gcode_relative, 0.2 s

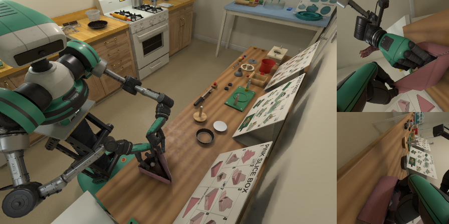R 512 -115 926, 59 -31 -75, 47 88 0, 22, tips 14 20 124, 15 71 126, 6 44 68, -10 41 60, -21 40 54. L 563 -105 1038, 60 -65 -47, 73 68 -2, 0, tips 15 -41 124, 17 -51 126, 6 -45 63, -10 -43 56, -22 -42 51. Base. Camera 701 -445 1658, -20 66 -72, 96 27 -2

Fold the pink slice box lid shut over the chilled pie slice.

T1 G91 G1 X0.9 Y-0.3 Z0.0 A0.0 B0.0 C0.0 S7.3
T1 M100 (middle) 0.0 -0.3 1.0
T1 M100 (ring) 0.1 -0.2 1.1
T1 M100 (little) -0.3 0.0 1.0
